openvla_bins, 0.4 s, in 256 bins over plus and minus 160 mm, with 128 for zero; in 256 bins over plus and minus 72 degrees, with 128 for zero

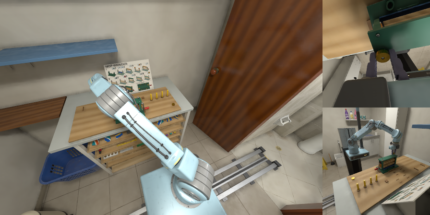R -356 -6 750, 1 70 71, 95 -24 22, 27. Base. Camera 1545, 0 -70 -72

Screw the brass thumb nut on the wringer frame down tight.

130 121 134 129 191 194 61 128 128 128
